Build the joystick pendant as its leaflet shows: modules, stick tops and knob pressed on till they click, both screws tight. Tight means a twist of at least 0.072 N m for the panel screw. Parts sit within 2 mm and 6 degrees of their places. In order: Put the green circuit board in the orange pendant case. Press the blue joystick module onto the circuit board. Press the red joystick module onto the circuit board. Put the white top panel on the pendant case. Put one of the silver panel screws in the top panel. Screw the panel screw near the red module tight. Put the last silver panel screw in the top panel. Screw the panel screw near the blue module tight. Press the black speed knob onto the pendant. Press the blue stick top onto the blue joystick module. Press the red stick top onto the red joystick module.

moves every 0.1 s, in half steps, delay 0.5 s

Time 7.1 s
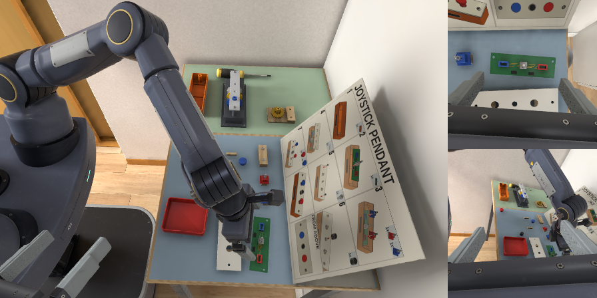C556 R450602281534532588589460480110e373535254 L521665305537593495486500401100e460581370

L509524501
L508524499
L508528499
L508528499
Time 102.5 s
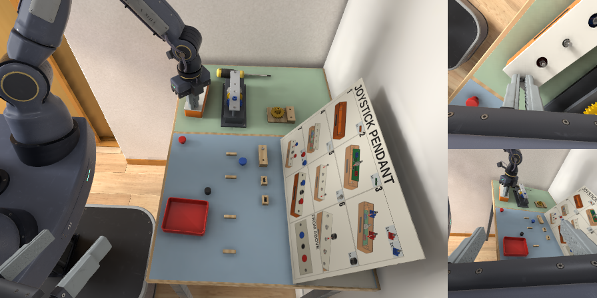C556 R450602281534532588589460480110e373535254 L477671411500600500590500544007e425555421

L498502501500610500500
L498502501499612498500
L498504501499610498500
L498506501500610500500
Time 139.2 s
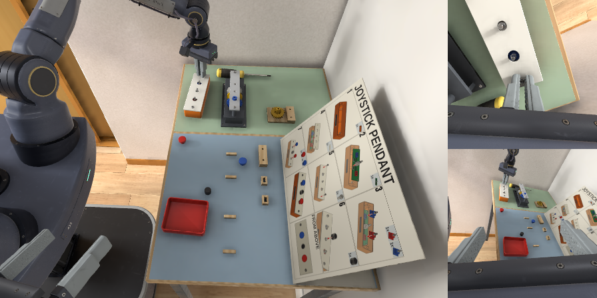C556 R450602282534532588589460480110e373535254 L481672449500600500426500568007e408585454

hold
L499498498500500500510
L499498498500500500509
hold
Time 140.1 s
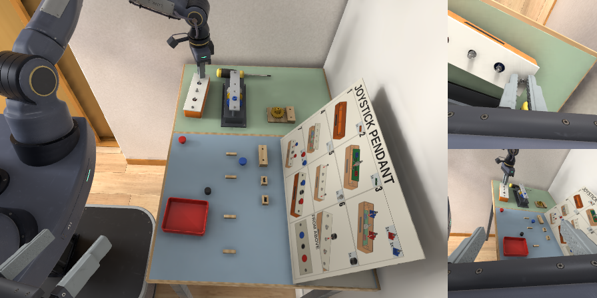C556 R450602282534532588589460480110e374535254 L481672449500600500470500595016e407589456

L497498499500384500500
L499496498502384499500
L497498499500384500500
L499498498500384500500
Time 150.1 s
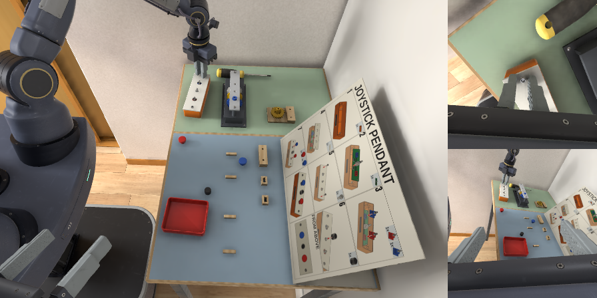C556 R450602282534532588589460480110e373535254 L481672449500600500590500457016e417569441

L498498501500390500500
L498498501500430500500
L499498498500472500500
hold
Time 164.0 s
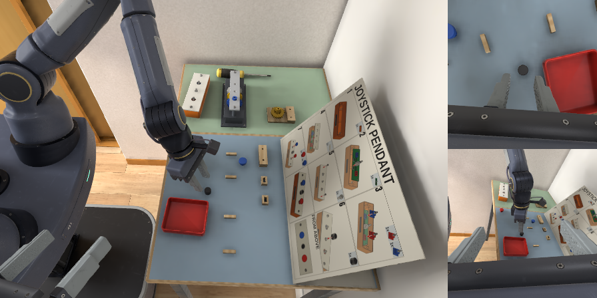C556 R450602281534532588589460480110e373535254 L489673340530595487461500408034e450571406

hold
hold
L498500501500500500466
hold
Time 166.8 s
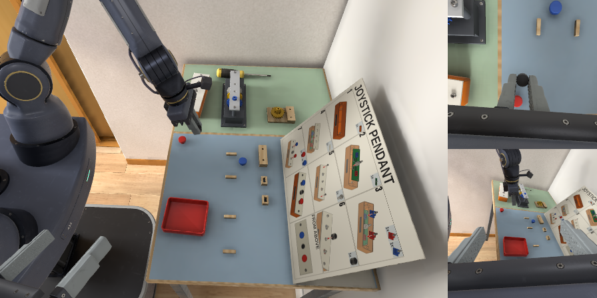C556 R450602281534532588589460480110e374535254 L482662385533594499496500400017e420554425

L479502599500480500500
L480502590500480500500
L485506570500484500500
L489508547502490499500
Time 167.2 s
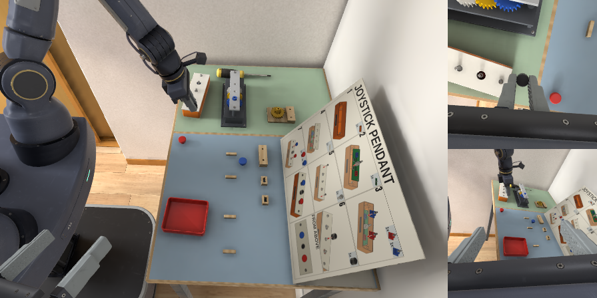C556 R450602281534532588589460480110e374535254 L478663407532595504513500401017e409551427

L494508524
L497506510
hold
hold
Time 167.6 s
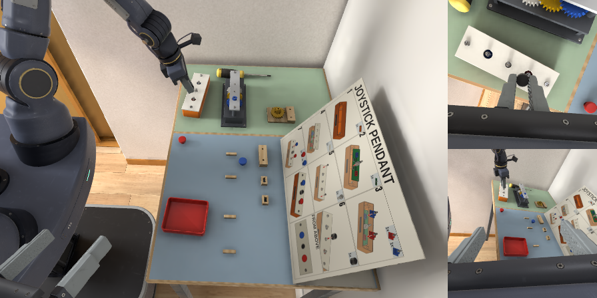C556 R450602281534532588589460480110e374535254 L474664426531595509526500403017e403551430

hold
hold
hold
hold
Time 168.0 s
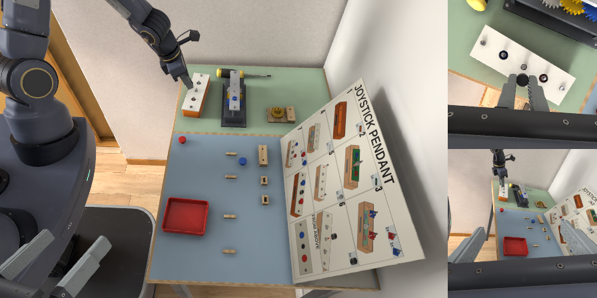C556 R450602281534532588589460480110e373535254 L473665429531594510528501404017e403552431

hold
L504500500498500501500
L512502502
L517508504
L520512503499498498500
L513514501
L506514500
L500514500
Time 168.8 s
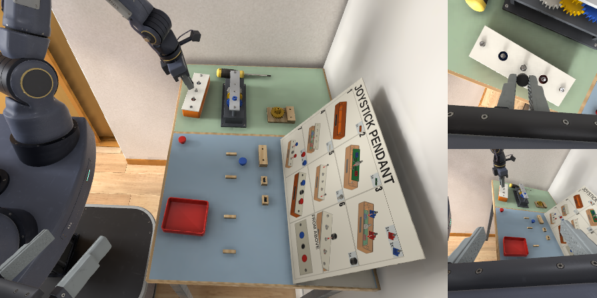C556 R450602281534532588589460480110e373535254 L475665429531595509528500404017e404553432

L498512501
L497510499
L497510499
L497510499
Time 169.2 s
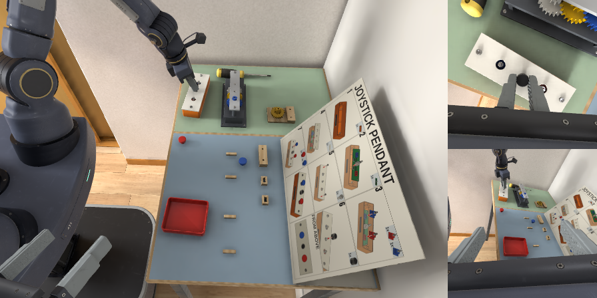C556 R450602281534532588589460480110e373535254 L478668430531595509529500404017e407555433

L497512499
hold
hold
L497504499
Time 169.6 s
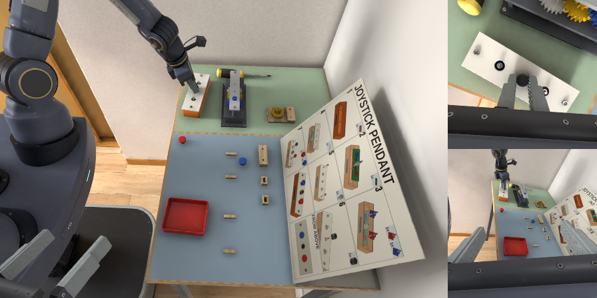C556 R450602281534532588589460480110e374535254 L478670430532594509528500404017e408556434

L497500499
hold
L497498499
hold
hold
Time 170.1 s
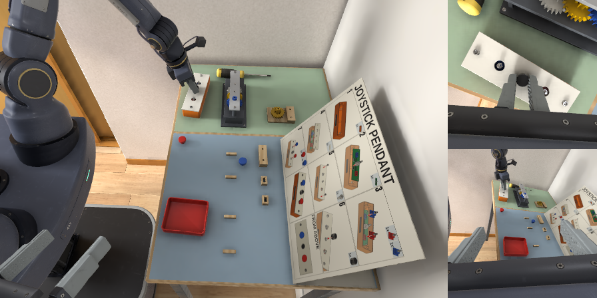C556 R450602281534532588589460480110e374535254 L478671430532594509528500404017e409556434

L497500499500500500517
hold
hold
hold
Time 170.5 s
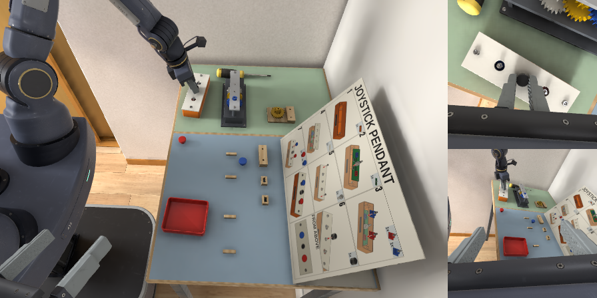C556 R450602281534532588589460480110e373535254 L478670430531594509528500404017e408556434

hold
hold
hold
hold
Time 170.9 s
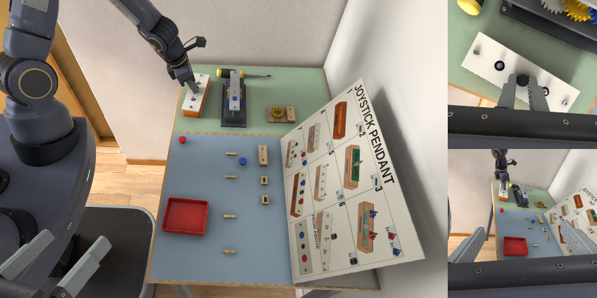C556 R450602281534532588589460480110e373535254 L478671430531594509528500404017e409556434

L500490500500500500503
L499480498
L505466490500502500500
L509456475500506500500
L522454453499510498500
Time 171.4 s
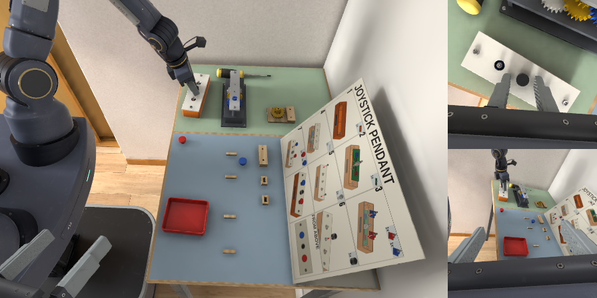C556 R450602281534532588589460480110e373535254 L477671430531595509528500404034e409556434

L534460433499514498500
L544472416500518500500
L548482404500522500500
L550490398499522498500
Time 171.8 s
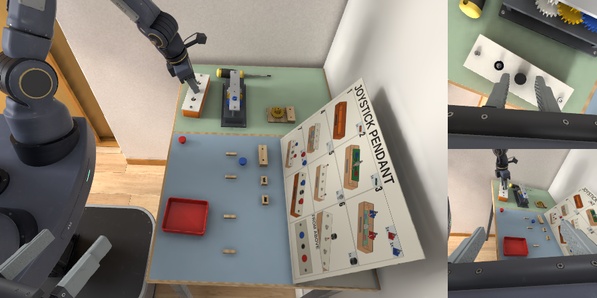C556 R450602282534532588589460480110e373535254 L479665427531595509527500404037e406554432

L553492395499522498500
L552496393499522498500e568530488
L550500397499522498500e569534484
L550504398499522498500e571536478
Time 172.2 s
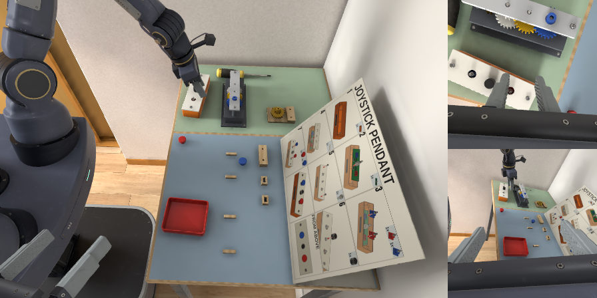C556 R450602281534532588589460480110e373535254 L487659411533594505515500401037e411554430

L548510404501520497500e571536472
L547520402499520498500
L543528412499520498500
L533528431499516498500
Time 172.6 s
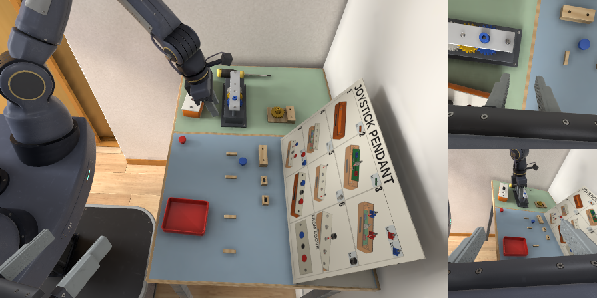C556 R450602281534532588589460480110e373535254 L499658390534594499499499400037e425559427

L522524453499510498500
L510516477499506498500
L503508492
L500502500
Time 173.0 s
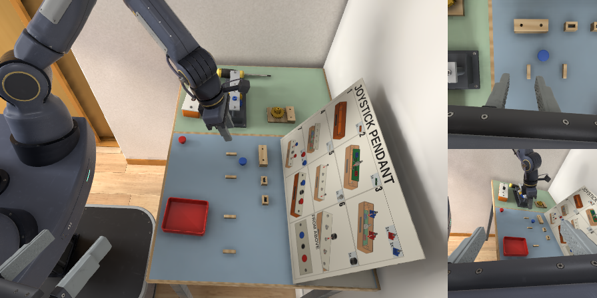C556 R450602281534532588589460480110e373535254 L509662371534594494485499401037e440568421

hold
hold
hold
L500508500
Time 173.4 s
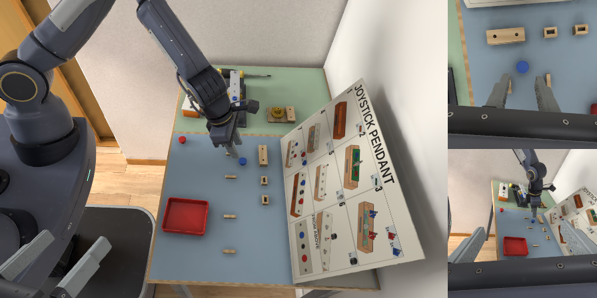C556 R450602281534532588589460480110e373535254 L512666364534594492479499402037e445572417

L504518499
L507534497
L512542497502500499500
L514546497
L514542497
L507530497
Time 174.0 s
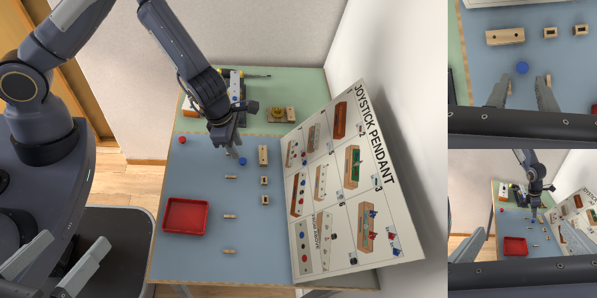C556 R450602281534532588589460480110e373535254 L512667364534594492480499402037e446573417

L504516499
L500504500
hold
hold
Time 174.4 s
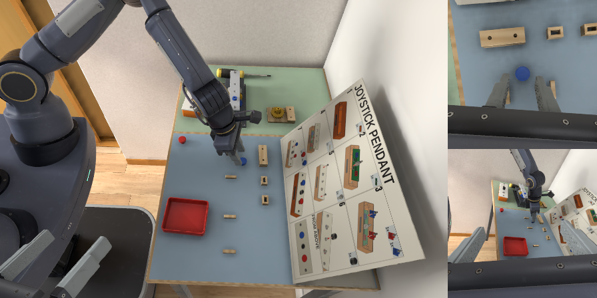C556 R450602281534532588589460480110e373535254 L515676363534594493480500402037e451579415

hold
L498498501500500500463
hold
hold
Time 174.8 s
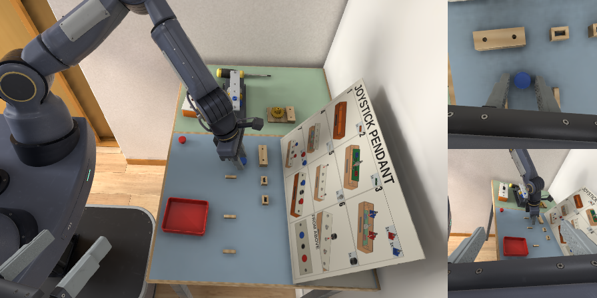C556 R450602281534532588589460480110e373535254 L516680363534594493480500402037e452580414

hold
hold
hold
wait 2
L498492501
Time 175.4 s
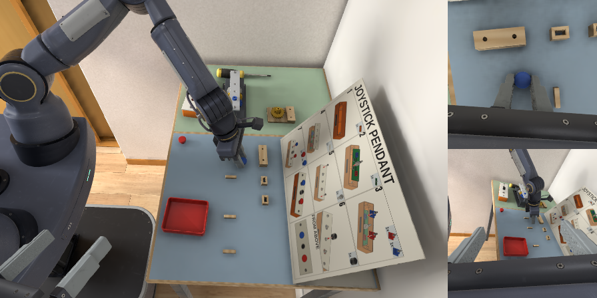C556 R450602281534532588589460480110e373535254 L516680363534594493480500402022e452580414

L498482501
L493466509500498500500
L487454522500494500500
L479440539500490500500
L469434553500486500500
L464432566500482500500
L458438574500480500500
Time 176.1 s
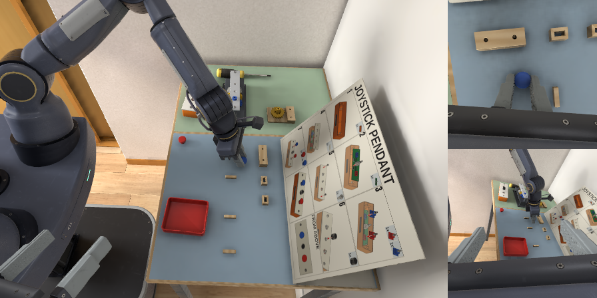C556 R450602281534532588589460480110e373535254 L516677363534594493480500402022e450578415

L455450578500480500500
L451464584501480502500
L449480589501480502500
L449492593500480500500
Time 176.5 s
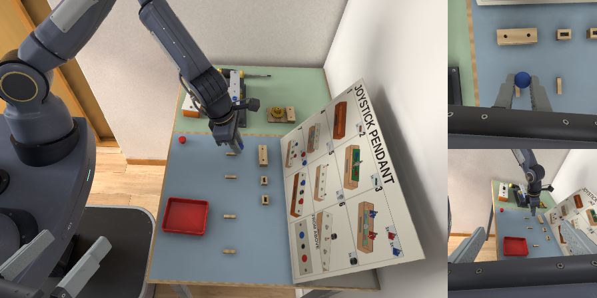C556 R450602281534532588589460480110e373535254 L511665372535594496487500401022e440568420

L447498594500480500500
L447498594500478500500
L445500595500478500500
L445504595500480500500
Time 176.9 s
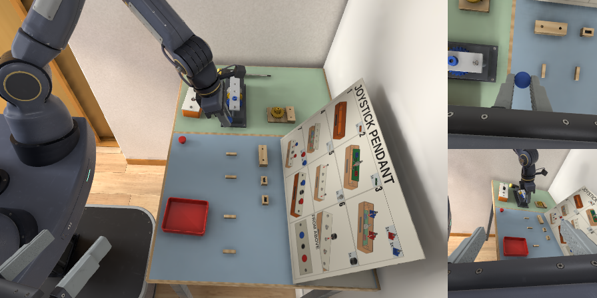C556 R450602281534532588589460480110e373535254 L502656388535594501502500400022e425558425

L446510592501480502500
L448516591501480502500e459494512
L451522584500482500500
L455526576502484499500
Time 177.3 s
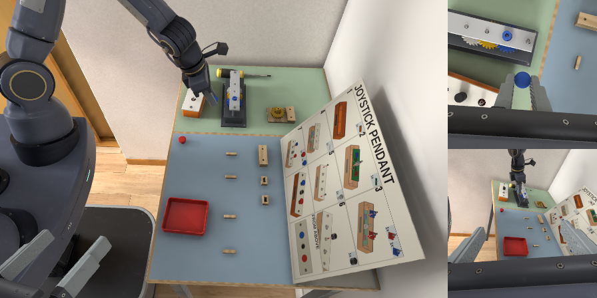C556 R450602281534532588589460480110e373535254 L491656407535594506517500401022e412553428

L465524559502486499500
L477520539500490500500
L485516523500494500500
L493510509
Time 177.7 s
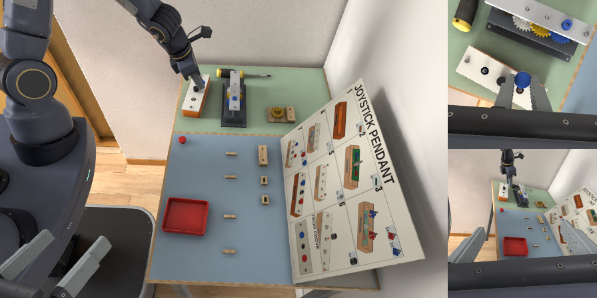C556 R450602281534532588589460480110e374535254 L481658426533594510530500405022e403551430

hold
hold
hold
hold
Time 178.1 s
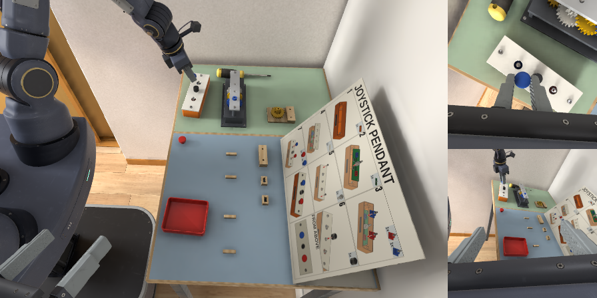C556 R450602281534532588589460480110e374535254 L474664437532594513538500408022e402552431

hold
hold
hold
L505500502
L513502506
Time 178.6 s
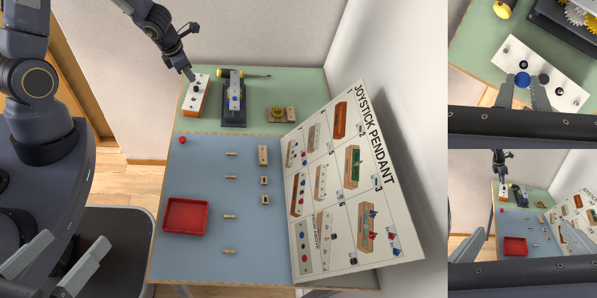C556 R450602281534532588589460480110e373535254 L474664438532594514539500408022e402552431

L522506506
L524510508
L517514506
L508514503
L500514500
L497512499499500498500
L497512499
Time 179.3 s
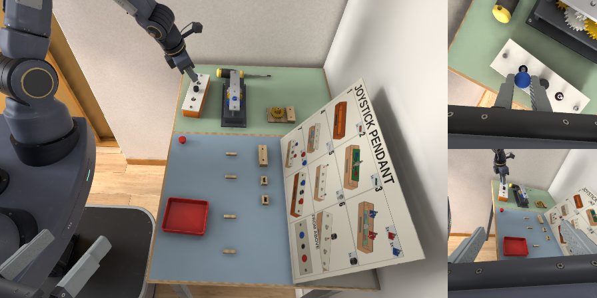C556 R450602281534532588589460480110e373535254 L477666439532594514539500408022e405555433

L498512501
L497512499
L497514499
hold
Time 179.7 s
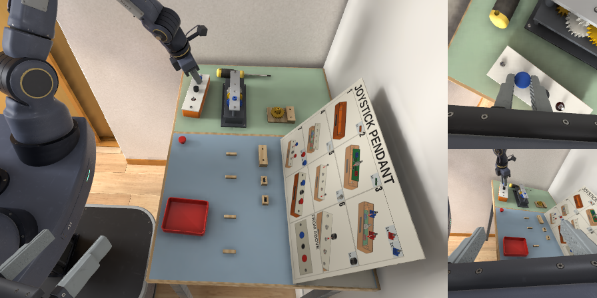C556 R450602281534532588589460480110e373535254 L479669439532594514539500408022e407557435

hold
L497506499499500503500
L497500499
hold
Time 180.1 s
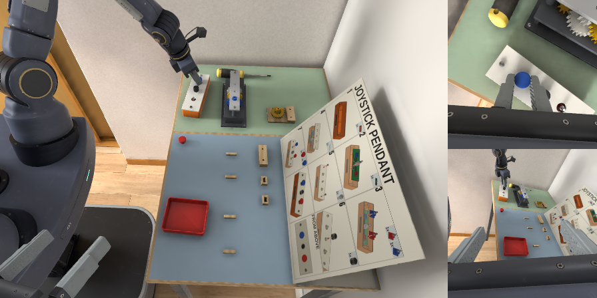C556 R450602281534532588589460480110e374535254 L479669439534593514538500408022e408557435

L497498499
hold
hold
L499498498500500500515
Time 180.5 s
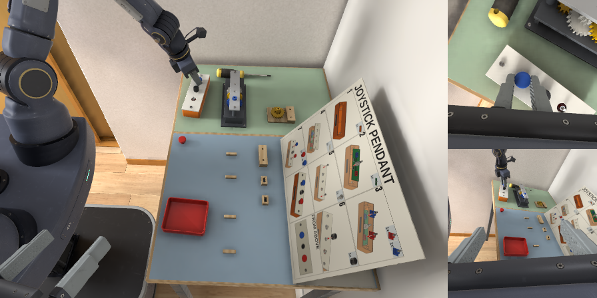C556 R450602281534532588589460480110e374535254 L479670439533593514538500408022e408557435

hold
hold
L498498501
hold
hold
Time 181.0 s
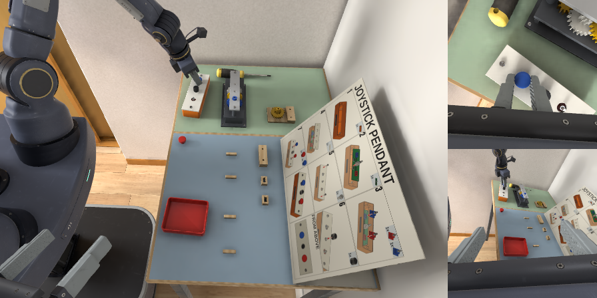C556 R450602281534532588589460480110e373535254 L479670439533594514538500408022e408557435

hold
L497492499
L497482497
L496472489500502500500
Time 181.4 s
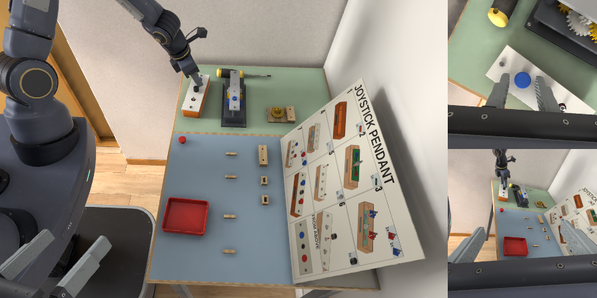C556 R450602281534532588589460480110e373535254 L479670439532594514538500408037e408557435

L493466477500504500500
L486468454499506503500
L481476430499508503500
L477488410499512503500
L476498400499514503500
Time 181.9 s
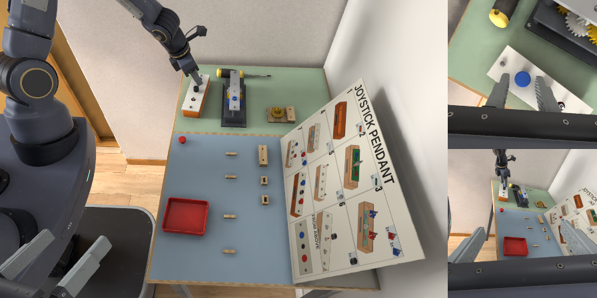C556 R450602282534532588589460480110e374535254 L479667439533594513538500407037e406555434

L473504394499514503500
L471506389499514503500
L472504391499514503500e523500487
L473504394499514503500
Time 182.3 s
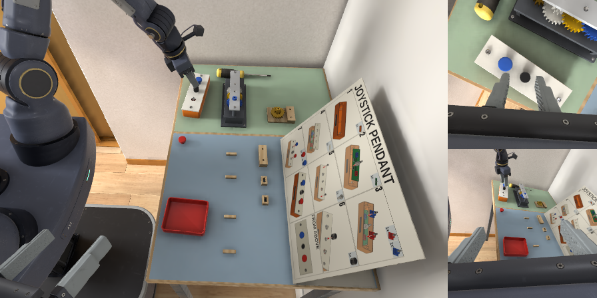C556 R450602281534532588589460480110e373535254 L476662426532594511533500405037e404550429

L474506401499512503500
L477508408499512503500
L481510426499510503500
L486510449499506503500
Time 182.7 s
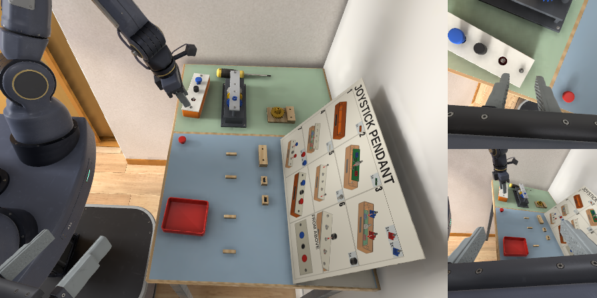C556 R450602281534532588589460480110e373535254 L471663404531595508523500403037e408548424

L492510473499504503500
L496508491
hold
hold
